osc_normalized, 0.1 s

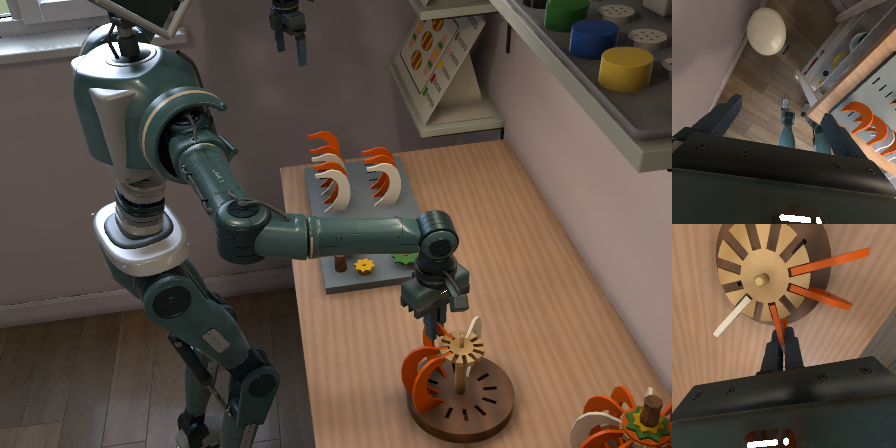R 267 -681 977, 0 1 -100, -100 -3 0, 5. L 507 260 1105, 0 0 -100, 0 -100 0, 110. Base. Camera -308 -1430 1902, 38 71 -59, 85 -52 -7

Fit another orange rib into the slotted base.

[-0.002, 0.000, 0.000, -0.001, -0.004, 0.002, 0.64, 0.000, 0.000, 0.000, 0.000, 0.000, 0.000, -1.00, 0.000, 0.000, 0.000]
